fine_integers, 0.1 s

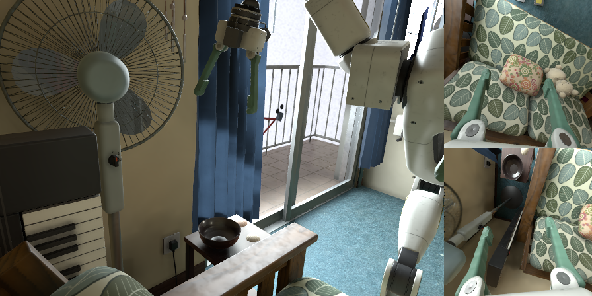R 521 -534 976, 8 -19 -98, -11 97 -19, 124. L 590 -42 932, 0 0 -100, 0 100 0, 124. Camera 1110 -144 1089, -79 -53 -31, -57 82 4
52123,-53435,97644,-1816,30547,-2953,12400,59022,-4166,93216,-14,31399,-27,12400

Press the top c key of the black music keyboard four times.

56048,-52809,94302,-2935,29658,-4708,12400,59024,-4150,93214,-16,31405,-33,12400
